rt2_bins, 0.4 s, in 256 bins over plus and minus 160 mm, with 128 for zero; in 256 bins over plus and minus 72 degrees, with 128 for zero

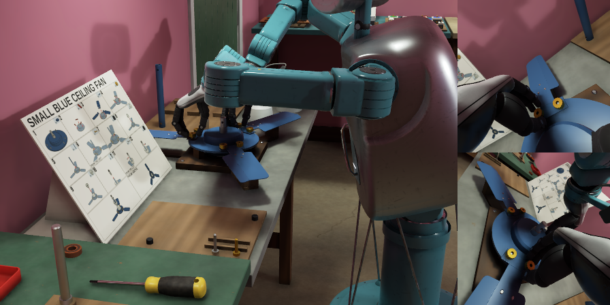R 500 -88 77, 0 -1 -100, 61 79 -1, 20, tips 15 29 125, 24 65 125, 6 65 126. L 608 13 79, 0 -1 -100, -99 -17 0, 20, tips 16 -29 124, 24 -64 125, 7 -65 125. Base. Camera 146 1512 616, 22 -91 -36, -97 -23 -2

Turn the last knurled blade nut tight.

0 129 128 128 128 128 180 202 128 128 128 128 128 128 128 128 128 128 128 128 128 128 180 202 128 128 128 128 128 128 128 128 128 128 128 128
